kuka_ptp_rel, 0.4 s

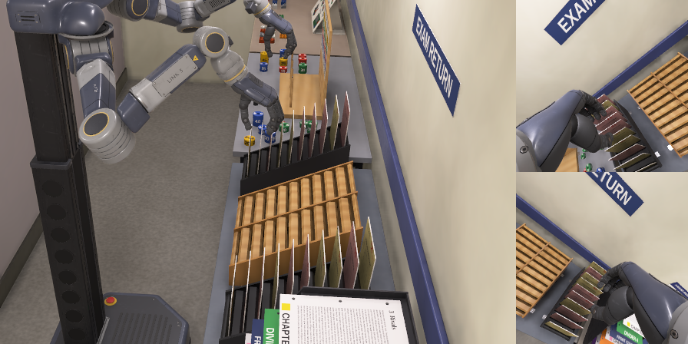R joints 65 78 -60 104 65 -89 28, 504 -303 1320, 0 0 -100, 100 2 0, 34, tips 15 21 125, 21 70 126, 4 71 125, -12 71 122, -28 73 109. L joints 55 68 -60 100 52 -89 28, 538 270 1276, 0 0 -100, -100 2 0, 34, tips 15 -21 125, 21 -70 126, 4 -70 125, -12 -71 122, -28 -73 109. Torso joints 824. Base. Camera 546 -1626 2014, -3 85 -53, 100 5 3

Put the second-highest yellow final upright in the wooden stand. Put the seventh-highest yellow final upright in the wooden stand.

R: PTP_REL {A1 8.23, A2 -11.94, A3 -9.59, A4 3.43, A5 -8.41, A6 8.58, A7 -6.38}
R: GRIP(18.6)
R: SET_thumb({thumb_x 0.0, thumb_y 5.0, thumb_z -1.4})
R: SET_index({index_x 0.0, index_y -5.5, index_z -1.4})
R: SET_middle({middle_x 0.0, middle_y -3.5, middle_z 0.0})
R: SET_ring({ring_x 0.0, ring_y -3.4, ring_z 0.0})
R: SET_little({little_x -0.2, little_y -5.3, little_z 0.3})
L: PTP_REL {A1 8.57, A2 -9.86, A3 -6.77, A4 1.19, A5 -4.96, A6 8.23, A7 -7.71}
L: GRIP(18.5)
L: SET_thumb({thumb_x 0.0, thumb_y -5.0, thumb_z -1.4})
L: SET_index({index_x 0.0, index_y 5.5, index_z -1.4})
L: SET_middle({middle_x 0.0, middle_y 3.4, middle_z 0.0})
L: SET_ring({ring_x 0.0, ring_y 3.4, ring_z 0.0})
L: SET_little({little_x -0.2, little_y 5.3, little_z 0.3})
